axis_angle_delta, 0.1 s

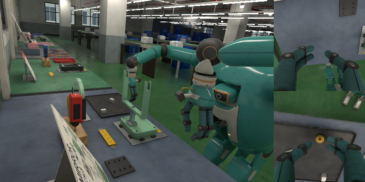R 481 -413 54, 0 0 -100, -34 94 0, 37, tips 0 -28 145, 12 27 147, -12 27 146. L 512 259 210, 1 0 -100, 0 -100 0, 26, tips 0 22 145, 12 -21 147, -12 -21 146. Base. Camera 863 650 483, -36 -88 -31, -93 35 9

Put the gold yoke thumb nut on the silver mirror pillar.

right position: 0.0 0.0 -1.6; gripper: 3.8; thumb: 0.0 0.0 0.0; index: 0.0 -0.1 0.0; middle: 0.0 -0.1 0.0
left position: 0.0 0.0 0.0; rotation: 0.74 -0.64 -0.19 0.1; gripper: 2.6; thumb: 0.0 0.0 0.0; index: 0.0 -0.1 0.0; middle: 0.0 -0.1 0.0
base: 0.0 0.0 0.0
